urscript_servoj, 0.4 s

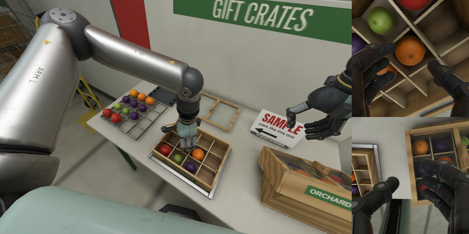R joints 150 51 -133 119 -81 34 -108, 439 -311 276, -1 0 -100, -26 -97 0, 30, tips 0 -24 144, 23 23 146, 0 23 146, -23 23 146. L joints 108 16 -111 114 -68 11 29, 429 35 88, -3 -1 -100, 92 39 -3, 52, tips 0 33 145, 23 -27 146, 0 -37 147, -23 -29 146. Torso joints 736. Base. Camera 131 14 608, 63 13 -77, 20 -98 0
servoj([2.6223, 0.8851, -2.3274, 2.0752, -1.4120, 0.5939, -1.8892]) # right
rq_move(195) # right
set_thumb([0.000, -0.024, 0.144]) # right
set_index([0.023, 0.023, 0.146]) # right
set_middle([0.000, 0.023, 0.146]) # right
set_ring([-0.023, 0.023, 0.146]) # right
servoj([1.8871, 0.2814, -1.9448, 1.9831, -1.1814, 0.1927, 0.5100]) # left
rq_move(150) # left
set_thumb([0.000, 0.033, 0.145]) # left
set_index([0.023, -0.027, 0.146]) # left
set_middle([0.000, -0.037, 0.147]) # left
set_ring([-0.023, -0.029, 0.146]) # left
set_torso([0.736])
set_base([0.000, 0.000, 0.0000])

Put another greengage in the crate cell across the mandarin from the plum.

servoj([2.6202, 0.8838, -2.3270, 2.0751, -1.4102, 0.5928, -1.8873]) # right
set_thumb([0.000, -0.025, 0.144]) # right
servoj([1.9590, 0.4417, -1.9746, 2.0235, -1.2011, 0.2287, 0.4613]) # left
rq_move(131) # left
set_thumb([0.000, 0.039, 0.145]) # left
set_index([0.023, -0.037, 0.146]) # left
set_middle([0.000, -0.039, 0.146]) # left
set_ring([-0.023, -0.037, 0.146]) # left
